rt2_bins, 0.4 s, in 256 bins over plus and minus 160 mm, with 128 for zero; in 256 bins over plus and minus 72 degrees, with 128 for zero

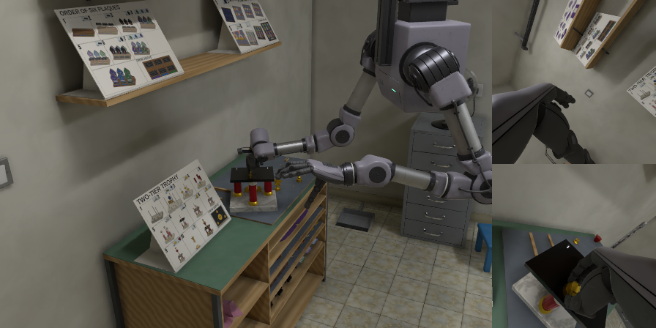R 514 -392 179, 1 1 -100, 16 -99 -1, 18, tips 13 29 124, 22 63 125, 5 62 125, -11 40 64, -27 38 57. L 420 286 427, 76 4 -65, -65 20 -73, 96, tips 15 12 123, 26 -105 124, 5 -106 125, -16 -106 122, -40 -102 103. Base. Camera 565 1410 975, -1 -92 -38, -100 3 -4

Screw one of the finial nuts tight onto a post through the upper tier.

0 128 128 128 128 128 55 244 128 123 131 128 130 130 128 130 130 128 128 125 128 128 126 128 128 128 128 128 128 0 128 128 128 128 128 128 128 128 128 128 128 128 128 128 128 128 128 128
